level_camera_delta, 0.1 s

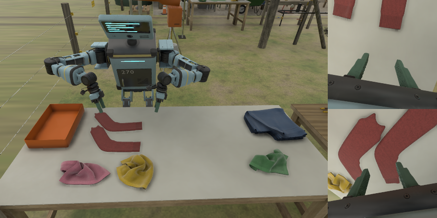R -392 786 1091, 27 95 -16, -4 18 98, 60. L -40 789 1107, -24 95 -18, -5 18 98, 60. Base. Camera 931, 1 58 81, 100 -1 0

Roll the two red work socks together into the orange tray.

R500500500 L500500500 B501481500
